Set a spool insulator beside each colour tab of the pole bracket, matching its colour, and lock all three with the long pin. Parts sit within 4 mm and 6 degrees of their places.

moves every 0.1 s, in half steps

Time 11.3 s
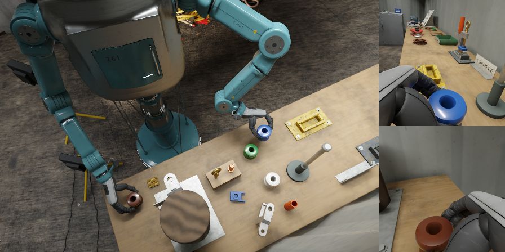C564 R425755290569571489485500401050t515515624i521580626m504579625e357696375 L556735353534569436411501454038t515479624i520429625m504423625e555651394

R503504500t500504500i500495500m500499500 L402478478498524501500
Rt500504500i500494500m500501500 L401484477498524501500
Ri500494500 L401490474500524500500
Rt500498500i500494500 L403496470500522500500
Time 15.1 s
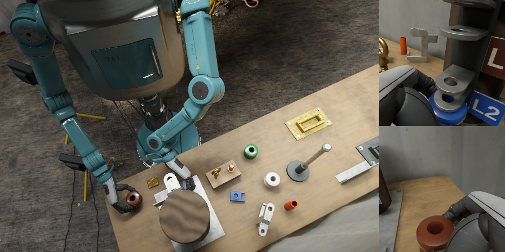C564 R425753290569572489485500401039t515520624i520570625m504577625e357696376 L472743295483569430403500524042t515481624i520427625m505421625e502665360

R500470500 L501500504t500502500i500498500m500498500
R503468500500502500500 L504500517t500506500i500493500m500494500
R504464502 L509500532500502500500t500510500i500487500m500491500
R507460502500502500500 L513500549t500508500i501491500m500494500
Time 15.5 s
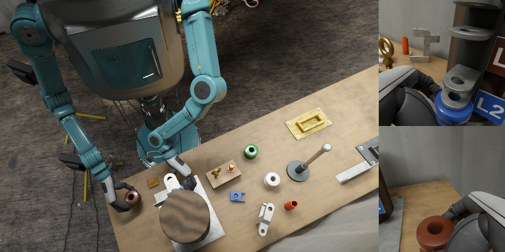C564 R425747290569572489484500401039t515520624i520570625m504577625e356696378 L472743299482569430403499524055t515487625i520420625m504415625e504665361

R508456503500502500500 L516498562500500500500t500502500i501498500m500501500
R514456504499504498500 L528494576500492500500t500504500i501496500m500497500
R516458507 L542486586499486498500t500505500i500495500
R522460510500504500500 L556482584499484498500i500495500m500497500
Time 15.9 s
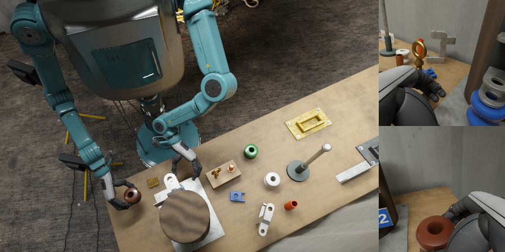C564 R428738291569571487482500402039t515520624i520570625m504577625e357697381 L479742315486569429402500519066t515493625i521413625m504411625e513665364

R523460509500504500500 L565480576500484500500
R528464511500504500500 L576478567500484500500
R529468512500506500500 L582480559500484500500
R533470514500506500500e524502506 L588482548500484500500
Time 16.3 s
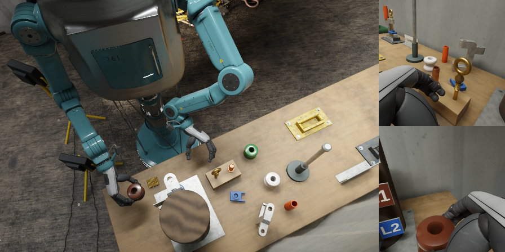C564 R433730293568572485478500402039t515520624i520570625m504577625e363699384 L495737329494569427400500508070t515495625i521411625m504410625e527663369

R536472514500506500500e516500497 L595486540499486498500
R536476514500506500500e515500495 L600490528499486498500
R537480516502506499500e517502496 L602496518500488500500
R538480517500506500500e519500494 L603500507500488500500
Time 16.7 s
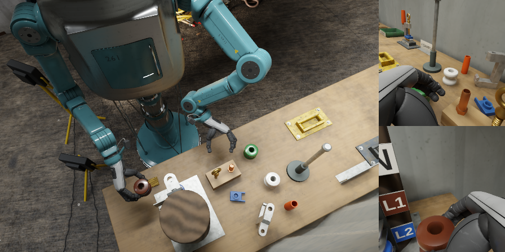C564 R441725296567572482473500404039t515520624i520570625m504577625e366699383 L517735336502568427400500498070t515495625i521411625m504410625e541656377

R540484519500506500500e520500493 L604504498500488500500
R541486517500508500500e522500492 L603508488500490500500e542480543
R540488516500508500500e522500489 L601514482500490500500e536490545
R536490514500506500500e518498487 L599518474500490500500e523494530
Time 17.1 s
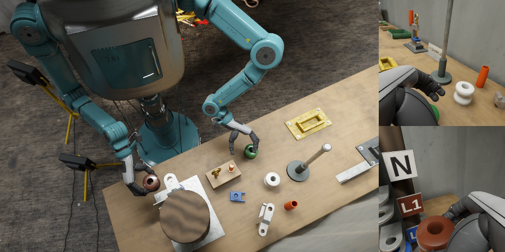C564 R450722300566572478468500405039t515520624i520570625m504577625e371699382 L539737333507568427401500490070t515495625i521411625m504410625e550652386

R530492514500506500500e515496487 L595520466502492499500
R525496510500506500500e514496488 L588522459499492498500
R519498507500504500500e512498490 L577524458499494498500
R514498504e507498489 L554522465500496500500
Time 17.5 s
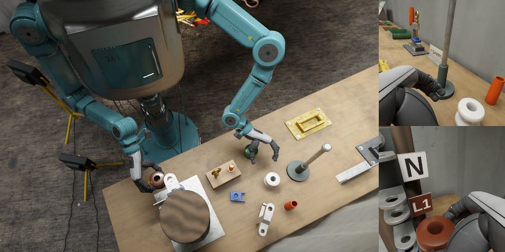C564 R455721302565572475464500407039t515520624i520570625m504577625e374698379 L558742325512568427401500484070t515495625i521411625m504410625e550652386

R510498502502502499500e504496489 L533516474
Re501498492 L515508487500498500500
R500500500500500500500 L505504496
hold
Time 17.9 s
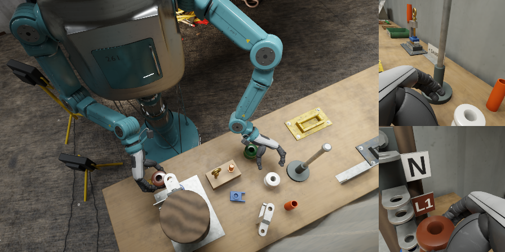C564 R457721302565572475463500407039t515520624i520570625m504577625e374698378 L563744321513568428401500483070t515495625i521411625m504410625e549653385

R501498502
R503498500 L499502498
R510498497498500501500 L501512486
R521496490497500503500 L505526472t500497500i500502500m500503500
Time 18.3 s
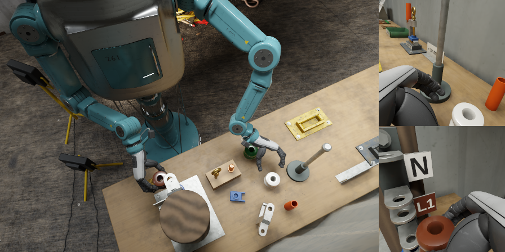C564 R458721302564572474463499407039t515520624i520570625m504577625e375698378 L563746319513568428401500483069t515495625i521411625m504410625e548654384

R528496487497500503500 L506538461t500495500i500505500m500505500
R531498484 L508544457m500505500
R538498480 L507538459t500496500i500505500m500505500
R541498478 L505530469t500496500i500505500m500505500
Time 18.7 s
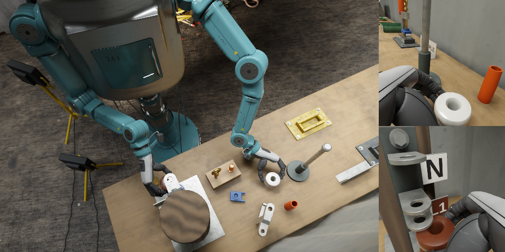C564 R466720298564572473463498407039t515520624i520570625m504577625e383696375 L565754311513568428401500483058t515490625i521417625m504417625e538663379

R537500482e530486474 L503518482t500496500i500505500m500505500
R526502488e518486474 Lt500496500i500505500m500505500
R512500492 Lt500496500i500505500m500505500
Lt500496500i500505500m499500500
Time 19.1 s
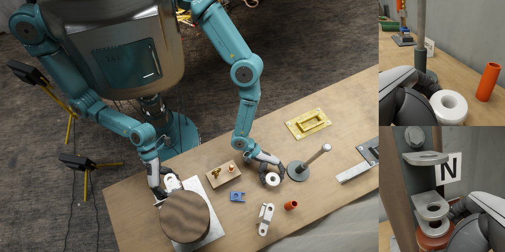C564 R471721295564572473463498407039t515520624i520570625m504577625e387694370 L565756309513568428401500483047t515485625i521423626m504422626e535666378

R500500500 Lt500496500i500505500m500499500
Lt500496500i500505500
Lt500501500i500505500
Lt500499500i500501500m500501500
Lt500489498i500506498m500504499
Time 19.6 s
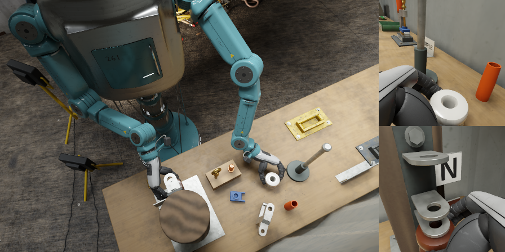C564 R471721295564572473463498407039t515520624i520570625m504577625e387694370 L565756309513568428401500483044t515484625i521428626m504421626e535666378

Lt501478495i500512497m500508498
Lt502472493i499517496m500509498
Li499516496m500509498
Lt503473493i499517496m500511498
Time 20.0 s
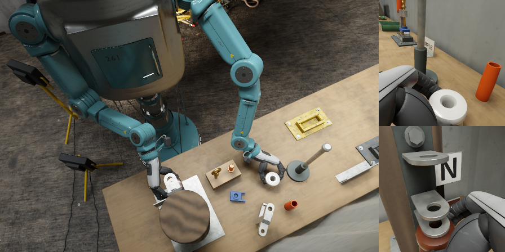C564 R471721295564572473463498407039t515520624i520570625m504577625e387694370 L565756309513568428401500483039t515480624i521430625m504422625e535666378

hold
Rt502521495i500488497m499493499 L500496500t502476494i500515496m500509498
Rt501507499i500496499m500498500 L498482501t502481496i500511498m500506499
R500500500500498500500t500499500i500501500m500501500 L496462501
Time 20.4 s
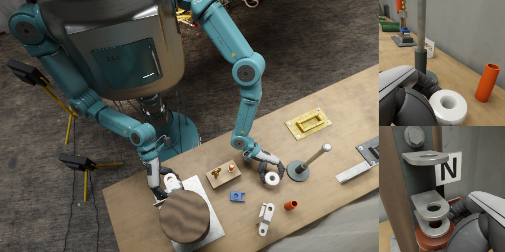C564 R471721295564572474463498407041t516519624i520571625m504577625e387694370 L565754309513568428401500483039t515481624i521430625m504423625e536664378

Ri500501500 L483438501t503478495i500513497m500507499
Rt499499500i500501500m500502500 L464420501500504500500t502480496i500512497
Rt500498500i500502500m500502500 L449412502500506500500t503478495i500513497m500508498
R496500501t500495500i500507500m500506500 L439412502500506500500t503475494i500515496m500509498
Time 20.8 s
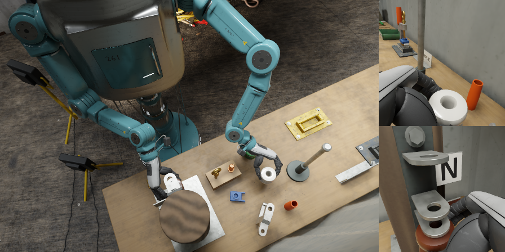C564 R471721295564572474464498407046t515516624i520574626m504580625e387694370 L556737310511568428401500485039t515481624i521430625m504423625e545652379

R484500506t500491500i500513500m500510500 L428416501500506500500t503472492i499516495m500510497
R471500512500502500500t500493500i500510500m500507500 L420420502500508500500
R459500517i501505500m500502500 L413426503500510500500m500509498
R447500521500498500500t500499500m500497500 L410432503500510500500i500516496
